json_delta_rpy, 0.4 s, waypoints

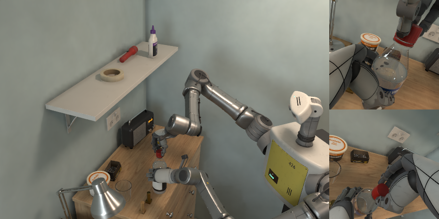R 557 -367 260, 1 1 -100, 24 -97 -1, 26, tips 15 27 134, 26 69 135, 7 70 135, -11 47 60. L 553 -365 133, -22 -76 -62, -96 27 0, 63, tips 12 -13 134, 26 -91 135, 7 -93 135, -11 -91 131. Camera 1028 793 1211, -34 -80 -50, -92 38 2

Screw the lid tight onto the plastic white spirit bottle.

{"right": {"position": {"x": -0.8, "y": 0.4, "z": 2.7}, "rotation": {"roll": 0.0, "pitch": -0.2, "yaw": -8.5}, "grip": 0.10, "thumb": {"thumb_x": -2.0, "thumb_y": 33.0, "thumb_z": -13.0}, "index": {"index_x": -3.3, "index_y": -19.9, "index_z": -7.9}, "middle": {"middle_x": -0.7, "middle_y": -13.1, "middle_z": -6.0}, "ring": {"ring_x": 0.0, "ring_y": -0.7, "ring_z": 0.3}}, "left": {"position": {"x": -0.4, "y": -0.1, "z": 0.2}, "rotation": {"roll": 0.0, "pitch": 0.0, "yaw": 0.3}, "grip": 0.46, "thumb": {"thumb_x": 2.8, "thumb_y": -37.0, "thumb_z": -8.1}, "index": {"index_x": -1.9, "index_y": 21.0, "index_z": -2.4}, "middle": {"middle_x": -0.6, "middle_y": 12.4, "middle_z": -1.8}, "ring": {"ring_x": -0.4, "ring_y": 5.2, "ring_z": 0.0}}}
